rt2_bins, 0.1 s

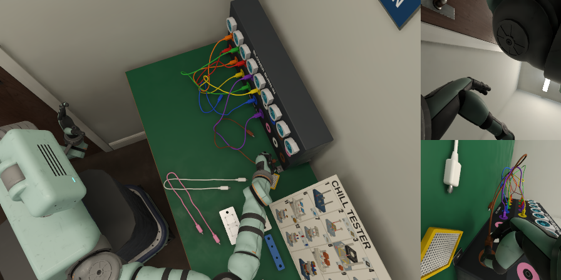R 711 -232 853, 74 -18 -64, 24 97 0, 3, tips 15 28 91, 15 49 93, 5 38 52. L 238 228 1001, 48 -50 72, -5 -83 -55, 81, tips 13 10 103, 18 -89 104, 3 -90 105. Base. Camera 382 -311 1875, 18 25 -95, 81 -59 0

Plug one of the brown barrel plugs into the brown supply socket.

0 131 128 128 128 129 128 255 128 128 128 128 128 128 128 128 128 128 128 128 128 128 128 0 128 128 128 128 128 128 128 128 128 128 128 128
